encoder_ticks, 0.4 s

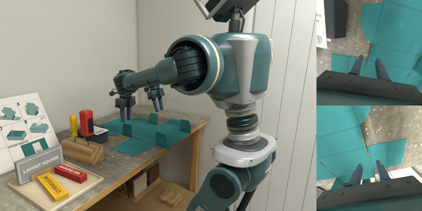R joints 63 9 -44 41 45 -108 11, 564 -191 108, -27 -4 -96, 14 -99 0, 40. L joints 73 4 -81 46 71 -83 50, 587 50 100, 2 1 -100, 15 -99 -1, 36. Torso joints 440. Base. Camera -367 804 507, 66 -70 -27, -73 -69 0
2765,2156,1550,2514,2560,814,2179,40,2879,2094,1124,2573,2857,1102,2621,36,440,0,0,2048

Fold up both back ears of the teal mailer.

2765,2156,1550,2515,2561,815,2179,40,2840,2057,1120,2488,2838,1154,2582,28,440,0,0,2048
